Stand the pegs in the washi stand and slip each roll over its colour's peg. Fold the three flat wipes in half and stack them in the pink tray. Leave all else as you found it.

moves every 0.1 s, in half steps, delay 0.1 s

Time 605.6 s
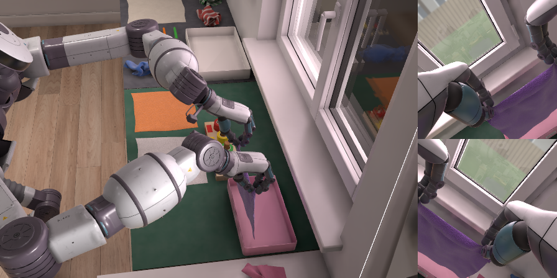C544 R536754466520598506594479526000t522551652i529570654m506569653e410721388 L528753512521598502402521495000t522450652i530430654m506433654e447731615

hold
hold
hold
hold
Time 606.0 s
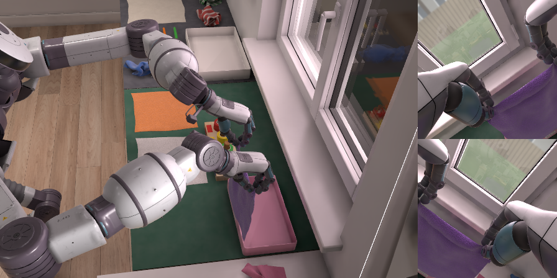C544 R536754466520598506594479526000t522551652i529570654m506569653e410721388 L528753512521598502402521495000t522450652i530430654m506433654e447731615

hold
hold
hold
R474498496 L474498496
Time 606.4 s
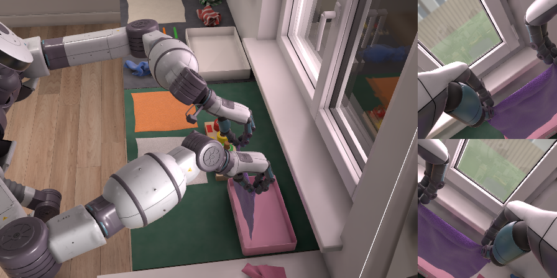C544 R536754466520598506594479526000t522551652i529570654m506569653e410721388 L528753512521598502402521495000t522450652i530430654m506433654e447731615

R449498491 L448498492e496492513
R433498488 L434498490
R432502490e452508466 L433500488
R436506491e451504468 L436506489
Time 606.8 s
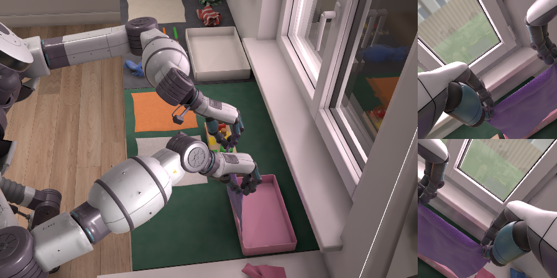C544 R523754464521598506594479526000t522551652i529570654m506569653e401723381 L515753509522598502403522495000t522450652i530430654m506433654e446730617

R438508489 L438508489
R438508489 L438508489
R438508489 L436508489e501500498
R442508491 L440508490e500498500
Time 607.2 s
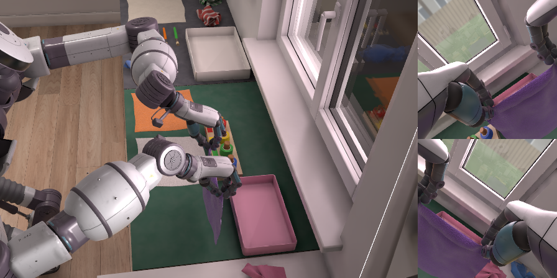C544 R510755462520598506594479526000t522551652i529570654m506569653e391726375 L502755507522598502402522495000t522450652i530430654m506433654e446731618

R446508492 L447510490e501498498
R452512494 L452512492
R456514493 L456514493
R459516492 L459516492
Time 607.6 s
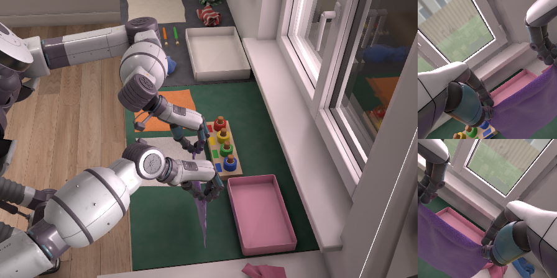C544 R499758460520598506594479526000t522551652i529570654m506569653e383729371 L491757506521598502402521495000t522450652i530430654m506433654e446731618

R458516493 L459516492
R458516493 L456514493e501498496
R460514494 L460514494e499482498
R470514495 L470514495e497470497
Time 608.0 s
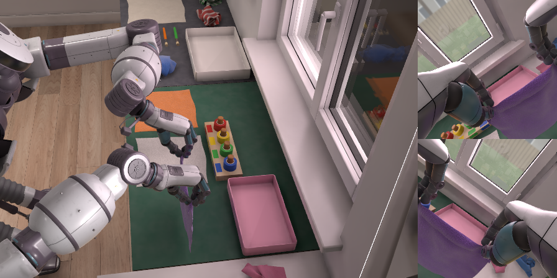C544 R490761459520598506594479526000t522551652i529570654m506569653e376732367 L482761504521598502402521495000t522450652i530430654m506433654e447731617

R482516497 L482516497e498478501
R494520498e490502497 L494518498e499494504
R502520501 L502518501e500504500
R510514503 L510514501e500504500
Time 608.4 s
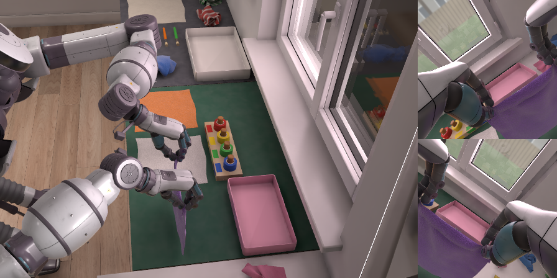C544 R488765458520598506594479526000t522551652i529570654m506569653e373733367 L480764504521598502402521495000t522450652i530430654m506433654e446728617

R516514503 L516514503
R520512504 L520512504
R520512504 L520512504
R518512501 L520512504
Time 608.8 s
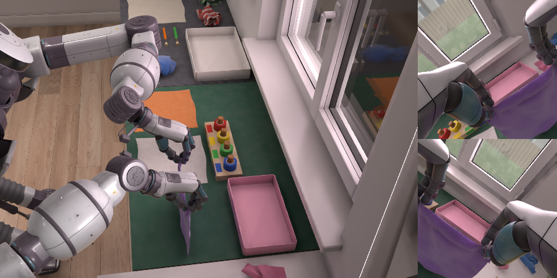C544 R492767459520598506594480526000t522551652i529570654m506569653e376733368 L484767504521598502402521495000t522450652i530430654m506433654e446730618

R516510503 L516510503
R510504503 L508506500
R504500501 L502502501
hold
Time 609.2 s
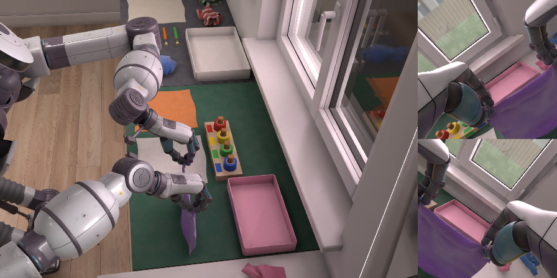C544 R494769459519598506594480526000t522551652i529570654m506569653e378733368 L486769505521598502402521495000t522450652i530430654m506433654e446731618

hold
hold
hold
L502500501
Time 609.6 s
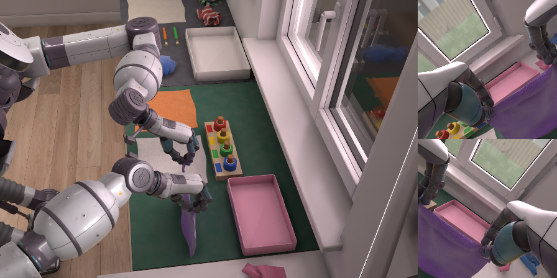C544 R494769459520598506594480526000t522551652i529570654m506569653e378733368 L486769505521598502402521495000t522450652i530430654m506433654e446731618

R502502499
L502500501
hold
hold
hold
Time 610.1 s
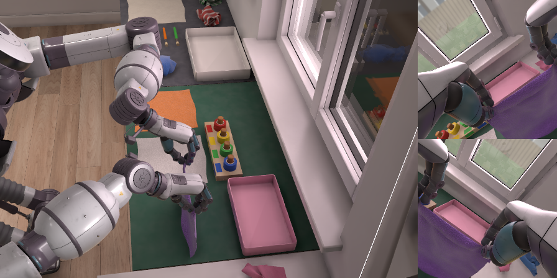C544 R495769459520598506594480526000t522551652i529570654m506569653e378733368 L486769505521598502402521495000t522450652i530430654m506433654e446731618

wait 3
R506508502501500498500 L506508500499500498500
R511516504 L512516502
R518522503501500496500 L517524505501500496500
R522526503502500494500 L523526507502500494500
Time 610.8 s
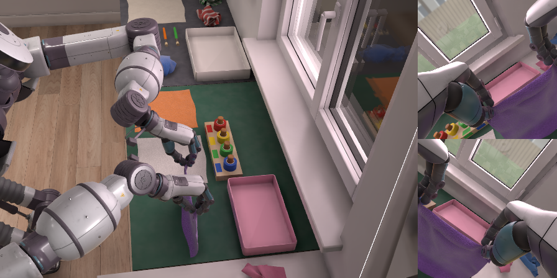C544 R497772460521598506594478526000t522551652i529570654m506569653e379733369 L489771505523597502403523495000t522450652i530430654m506433654e446733619

R524528503502500494500 L524530505500500494500e499510504
R524528505502500494500 L522528505
R522526505502500494500 L521528506499500496500
R522528505502500494500 L521530506500500494500
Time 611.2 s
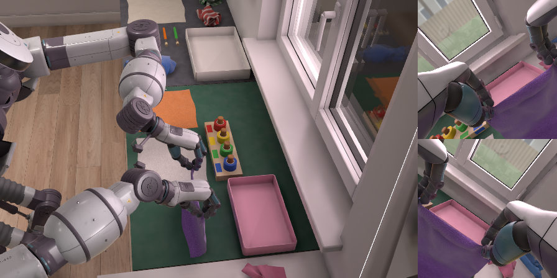C544 R502778461525597507593474526000t522551652i529570654m506569653e382734370 L494778506526597502404526495000t522450652i530430654m506433654e446736620

R524526503502500494500 L524528505500500494500
R524528503502500494500 L524528505500500494500
R522528505502500494500 L522528505500500494500
R522526503502500494500 L522528505500500494500e499510502
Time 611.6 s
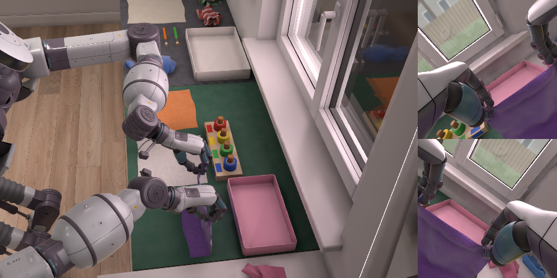C544 R507783462529595508592470525000t522551652i529570654m506569653e385736371 L499783507530595502405530495000t522450652i530430654m506433654e446740621

R524526503502500494500 L524526505500500494500
R524526505502500494500 L524526505500500494500
R524528505500500494500e517506507 L524528503500500494500
R524526503500500492500e515502507 L524530503500500494500
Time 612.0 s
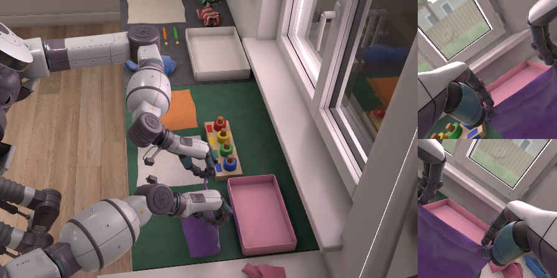C544 R513789463532594509591466525000t522551652i529570654m506569653e388738372 L504789508534594502406534495000t522450652i530430654m506433654e446743621

R522528503502500494500 L524528503500500494500
R522526503502500494500 L524526505500500494500e499512502
R522526505502500494500 L522526505e499510504
R516528503 L518528503499500496500e499514502
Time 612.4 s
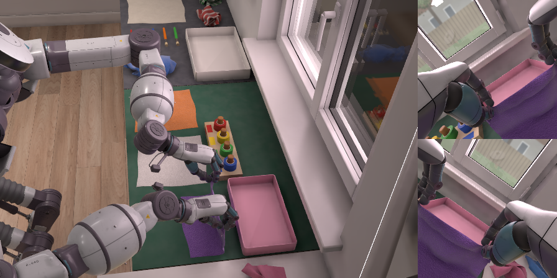C544 R518795463536593510589462525000t522551652i529570654m506569653e391739374 L509795509538593502407538495000t522450652i530430654m506433654e446746622

R506528500499500502500 L508528500499500502500e499514502
R498526499498500508500 L498526499500500508500e499514496
R494524500497500510500 L492524498499500510500e499512496
R492524500496500511500 L490524499499500510500e500510500
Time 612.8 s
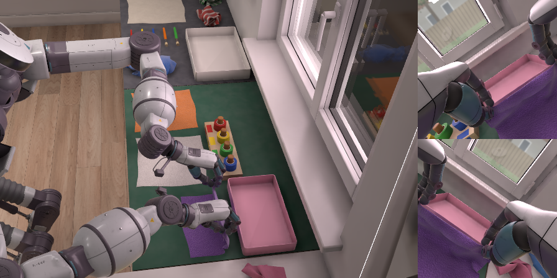C544 R518800463532594509591466525000t522551652i529570654m506569653e393739375 L510801509534594502406534495000t522450652i530430654m506433654e446749621

R488524498496500511500 L490524499498500512500e500510500
R488522498496500511500 L490522499500500515500
R486518498498500514500 L487518496500500515500
R486518498497500516500 L482520497500500515500
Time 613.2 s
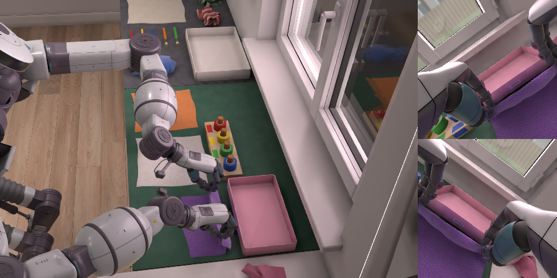C544 R515806463524597507593475526000t522551652i529570654m506569653e395739375 L507806509525597502403525495000t522450652i530430654m506433654e446751621

R484518497495500515500 L484518497499500516500
R484520497495500515500 L484518497499500516500
R484520497495500515500 L484518497499500516500
R486518498495500515500 L484518497500500515500e501504498
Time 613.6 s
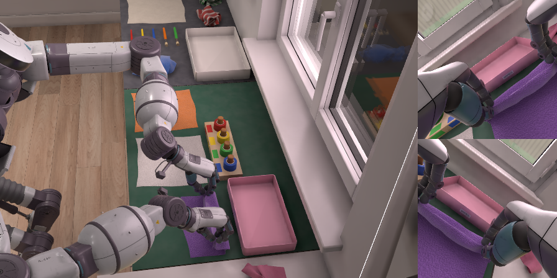C544 R511810462513599504596487526000t522551652i529570654m506569653e396738376 L503810508513599501401513495000t522450652i530430654m506433654e446754620

R488514498496500513500 L488516498498500512500e501502498
R490510499497500510500 L492512498499500510500
R494504500498500506500 L496506499
hold
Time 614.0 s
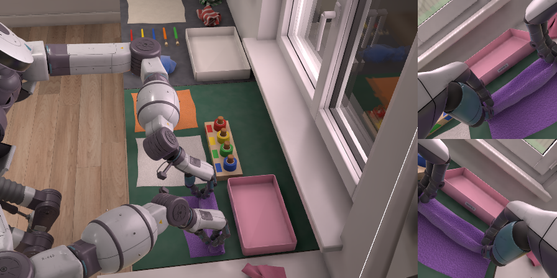C544 R509812462505600502596494527000t522551652i529570654m506569653e398737377 L500813508506600501400506494000t522450652i530430654m506433654e446754620

R500500500
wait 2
R496504499499500502500 L496504501499500502500
R492510498 L492508500499502504500
R489512496499500504500 L488512498
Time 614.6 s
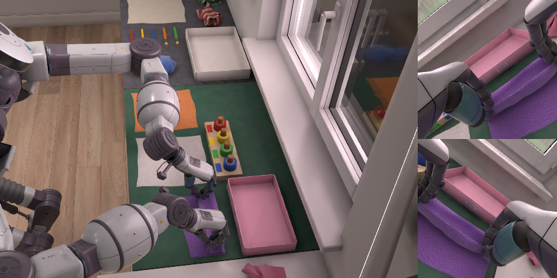C544 R508813462504600501596495527000t522551652i529570654m506569653e398737377 L500813508505600500400505495000t522450652i530431654m506433654e446755620

R489512496 L488512498501500504500
R490512497499502504500 L490510499
R490512497 L492508500501500504500
R494508500499500502500 L494508500
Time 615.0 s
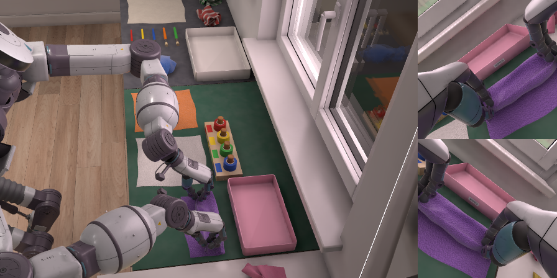C544 R506815461502600501597498526000t522551652i529570654m506569653e397738377 L497815507503600501400503495000t522450652i530431654m506433654e446756620

L498504499m500503499
hold
hold
hold
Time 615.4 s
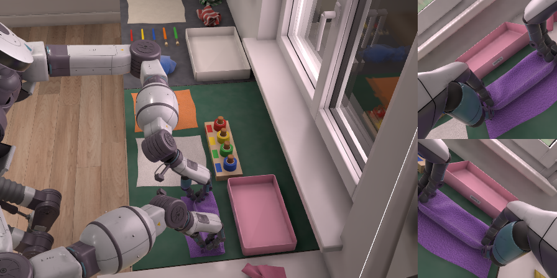C544 R505816461502600501596498526000t522551652i529570654m506569653e397738377 L497816507501600501400501495000t522450652i530430654m506434654e446756620

Rt501507498
Rt500501499i500497499m500502501 Lt500497499i499502499m500498500
Rt500490500i500506500m499509501 Lt499509500i499493500m500489500
Rt500483501i500512500m499513501 Lt499516501i500487500m500486500
Rt500484502i500513501m500511501 Lt499517501i500487500m500486500
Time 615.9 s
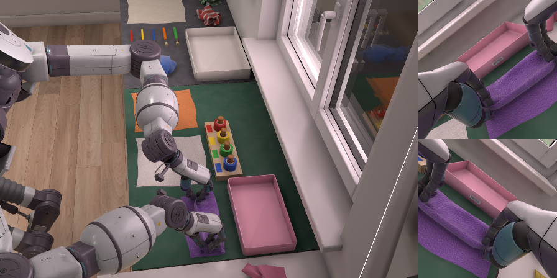C544 R505816461502600500596498526014t522542652i529575654m506577654e397738377 L497816507501600501400501495013t522457653i530424654m506424654e446756620

Li500493500
Rm500502500 Lt500504500
Rt500499500
hold
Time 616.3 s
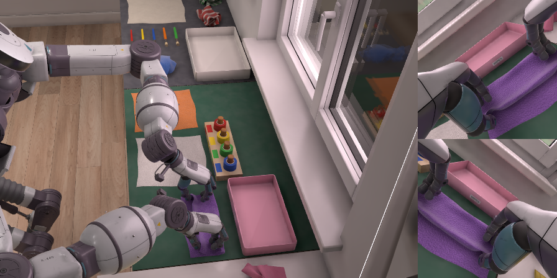C544 R505816461502600500596498526030t522533654i529583655m506583654e397738377 L497816507501600501400501495030t521468653i530417654m506416654e446756620

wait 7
R500492500 L500492500
R501484498 L500484500
R501478498 L500478500
R502476501 L502476501498500499500e501482502
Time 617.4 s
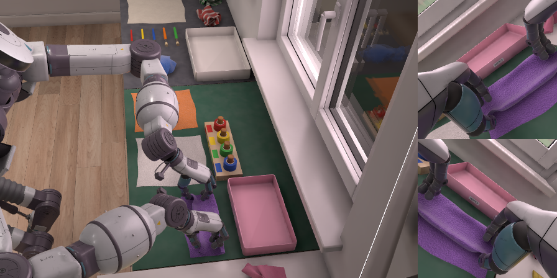C544 R505813461502600500596498526030t522533654i529583655m506583654e397737376 L497813507501600501400501495030t521468653i530417654m506416654e446755620

R504476501e503486503 L506476500
R508478502500498500500 L510478501
R516484503 L516486503
R522494503 L522494505
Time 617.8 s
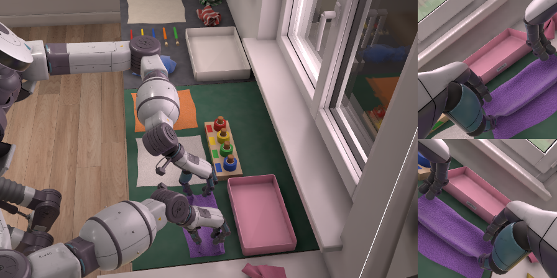C544 R507809461502600500596498527030t522533654i529583655m506583654e398735377 L499809507502600500400502495030t521468653i530417654m506416654e446752620

R524498503 L526498504501500498500
R524500505 L526500504
R524502505 L524504503
R522506505 L522508503
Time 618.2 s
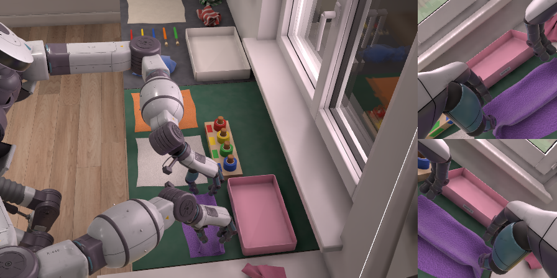C544 R512809462501600501596498527030t522533654i529583655m506583654e401735380 L504809508502600500400502495030t521468653i530417654m506416654e446752620

R520512504 L522512503
R517514507 L518516501
R515514507 L516516501
R513514506 L515514500
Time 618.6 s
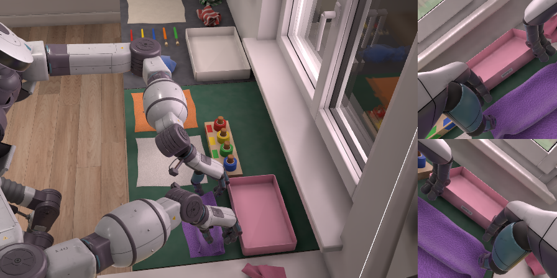C544 R516811463501600500596499527030t521533654i529583655m506583654e405736382 L508812509502600500400502495030t521468653i530417654m506416654e446754619

hold
L502502499500500500500
hold
hold
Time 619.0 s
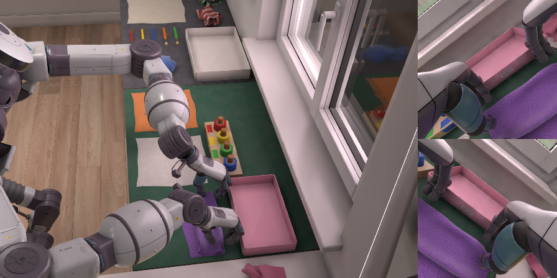C544 R517812464502600501596498527030t522533654i529583655m506583654e406736382 L510813509502600500400502495030t521468653i530417654m506416654e446755618

R501508498 L500506500e500498500
R502514499 L500514500
R503518497502502501500 L502518501
R503518497e500498500 L501518502
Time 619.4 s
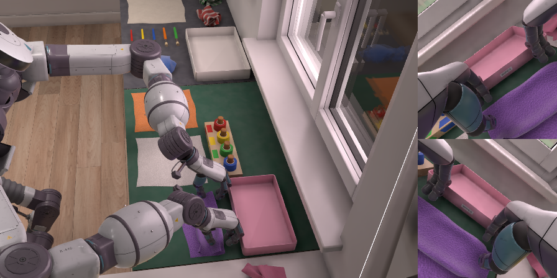C544 R517815463501600501596498527030t522533654i529583655m506583654e406737382 L510815509502600500400502495030t521468653i530417654m506416654e446756618

R501514498 L501514502
R500510500 L500510500
R500510500 L498510499
R500508500 L498508499
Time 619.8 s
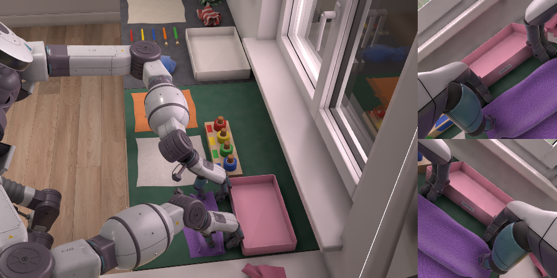C544 R517818463501600501596498526030t521533654i529583655m506583654e406737383 L510817509502600500400502495030t521468653i530417654m506416654e446757618

hold
L500502500
R500502500
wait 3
R502502501t500503500i500496500m500497500 L502504501t500496500i500502500m500503500
R504502501t500503499i500497499m500499500 L504504501i500504500m500504500
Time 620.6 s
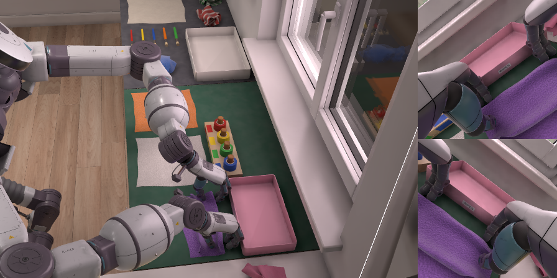C544 R517818463501600501596498526029t521533654i529582655m506583654e407737383 L510818509502600500400502495029t521467653i530418654m506417654e446757618

R504504501t501508499i500495499m500498500 L504504499t500499500i500499500m500499500
R506504502t500502500i500499500m500498500 L506504500t501495499i500501500m499500500
Rt500502500i500499500m500499500 Lt501491498i500503499m500501499
Rt500505498i500496499m500498499 Lt501490498i500505499
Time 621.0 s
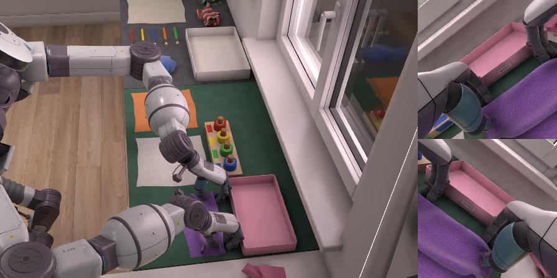C544 R518818464501600501596498526023t522537653i529579654m506580654e407737383 L510818509502600500400502495023t521463653i530420654m505419654e446757618

Rt500501500i501500500m500499500
Rt500499501
Rt500497501i500503501m500501501 Lm500501501
Lt500499500i500501500
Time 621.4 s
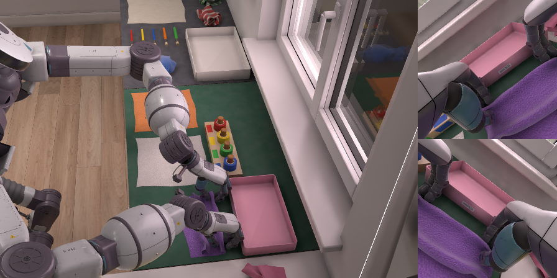C544 R518818464502600501596498526020t522539653i530579655m506579654e407737383 L510818509503600500400503495015t522457651i530423653m506421654e446757618

Rt500500501i500499500m500499500 Lt500498500m500501500
R502502499t500499500i500499500m500499500 L502502501i500502500m500501500
Rt500504499i500497499m500498499 L504502499t500498500m500502500
R504504501t500508498i500495499m500497499 L504502499t500498500i500502500
R506504502i500495499 L504502499i500502500
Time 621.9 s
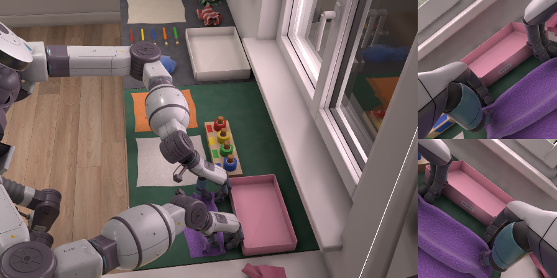C544 R518818464501600501596498526017t522540653i530577654m506577654e408737383 L511818509502600500400502495011t522455652i530425653m506423654e446757618

Lt500498500m500501500
Rt500504499i500498499m500499500 Lt500497500i500502500m500501500
L502502501m500502500
Ri500499500 Li500502500
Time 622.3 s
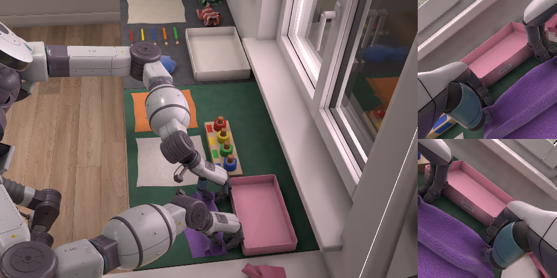C544 R519818464502600501596498526006t522547651i530572653m506574653e408738384 L511818509502600500400502495008t522454652i530426654m506424654e446757618

hold
Rt500499500 Lt500501500i500501500
Rt500498501i500501501
hold
Rt500502500i500499500m500499501 Lt500497500i500502500m500502500
R502502501t500503499i500497499m500499500 L502502501t500497499i500503499
Rt500503499i500497499m500498500 Lt500496499
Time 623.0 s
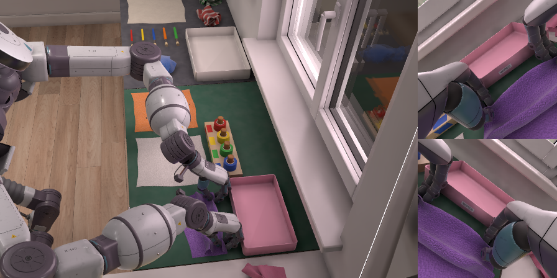C544 R519818464502600501596498526004t522548651i530572654m506573654e408738384 L511818509502600500400502495004t522452652i530428654m506427654e446757618

R504502501 L504502499i500503499m500502500
Rt500502500 L504502499
R504502501i500499500
Lt500498500
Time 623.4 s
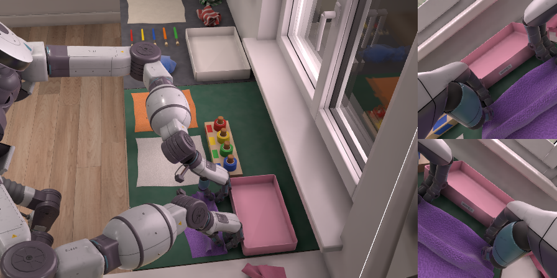C544 R520818464502600501596498526001t522550651i530570653m506571653e408738384 L512818509502600500400502495001t522451651i530429653m506428654e446757618

Rt500502500i500498500m500499500
Lt500497500i500502500
Li500503499
Rt500505499i500496499m500498500 Lt501495499i500504499m500502500
Rt501507498i500494498m500497499 Lt501492497i500506498m500503499
Rt501508497 Li500507498m500503499
Ri499494498m500497499 Lm500503499
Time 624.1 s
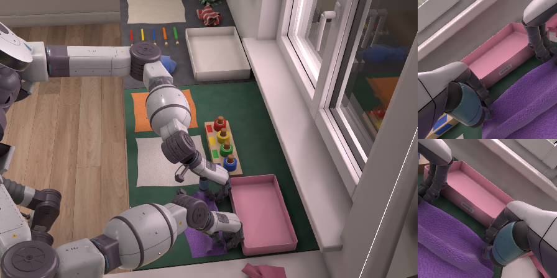C544 R520818464502600501596498526000t522550652i530569654m506570654e408738384 L512818509502600500400502495000t522449652i530430654m506429654e446757618

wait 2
Lt501492498
hold
R501500498 L500498500
R501494498 L500494500i499507498
R501488498 L502488501t501492497m500503499e502490501
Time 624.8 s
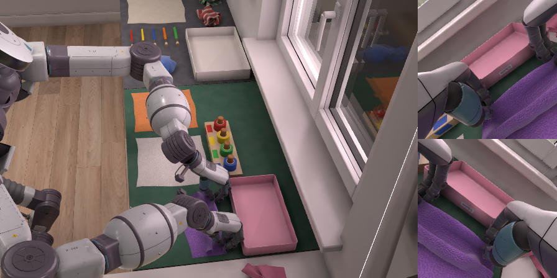C544 R520818464501600501596498526000t521550651i529569654m506569654e408737384 L512818509502600500400502495000t522449652i530430654m506431654e446757618

R500484500 L500484500i499508498e502486501
R500484500 L500482500e502488501
R500482500t501504499i500496499m500499500 L500484500t501491497e502490501
R500484500t500501500i500499500m501500500 L500484500
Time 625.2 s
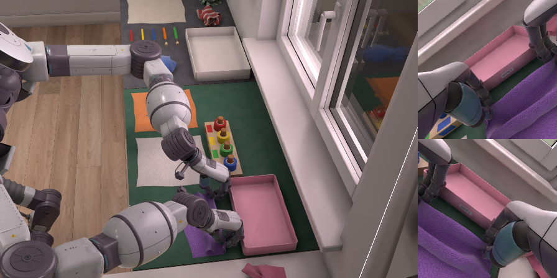C544 R520815464501600501596498526000t521550652i529569654m506569654e408737384 L512814509502600500400502495000t521449652i530431654m506432653e446755618

R502482501 L500484500
R502480501i500498500e498488499 L500480500
R500474500501500498500i500498499e496484499 L500474500i500508497
R500468500m499499500 L500468500501500498500
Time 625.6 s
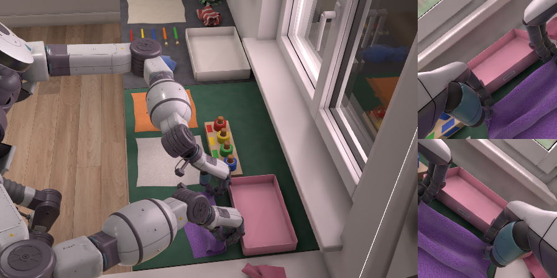C544 R520810464502600502596498526000t521550652i529569654m507569654e407735383 L512810509502600500400502495000t521449652i530431654m506432653e447752618

R501466498501500498500i500498499 L499466502
R501468498 L498466501501500498500
R501466498501500498500 L499464502
R501464498 L500466500501500498500
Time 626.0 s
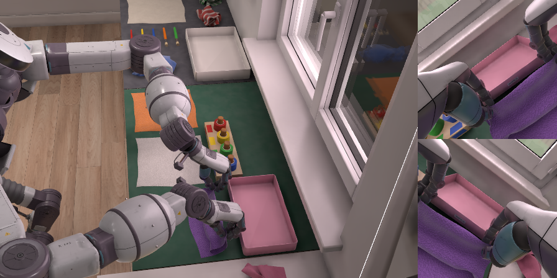C544 R520803464503600502596496526000t521550652i530569654m506569654e406733383 L512802509504600500400504495000t521449652i530431654m506432653e447749619

R501464498501500498500 L499466502e501478502
R502464499501500498500e496486499 L500466500499500498500e501476502
R504466499501500498500 L504464501
R510462503 L508462502501500498500
